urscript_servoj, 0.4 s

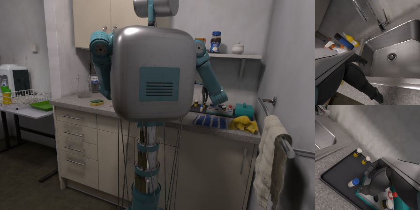R joints -8 31 27 113 20 -80 25, 362 -522 389, 0 0 -100, 80 -60 -1, 35, tips 15 21 125, 22 71 125, 4 72 125. L joints 33 -3 -55 106 -7 -105 53, 408 -39 436, 0 0 -100, -100 0 0, 96, tips 15 12 123, 21 -106 124, 4 -106 125. Torso joints 463. Base. Camera -947 229 706, 93 -27 -25, -26 -96 5
servoj([-0.1447, 0.5473, 0.4792, 1.9686, 0.3471, -1.3985, 0.4353]) # right
rq_move(161) # right
set_thumb([0.015, 0.021, 0.125]) # right
set_index([0.022, 0.071, 0.125]) # right
set_middle([0.004, 0.072, 0.125]) # right
servoj([0.5716, -0.0589, -0.9642, 1.8488, -0.1291, -1.8322, 0.9262]) # left
rq_move(0) # left
set_thumb([0.015, 0.012, 0.123]) # left
set_index([0.021, -0.106, 0.124]) # left
set_middle([0.004, -0.106, 0.125]) # left
set_torso([0.463])
set_base([0.000, 0.000, 0.0000])

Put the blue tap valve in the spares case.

servoj([-0.1293, 0.5260, 0.4380, 1.9600, 0.3111, -1.3858, 0.4538]) # right
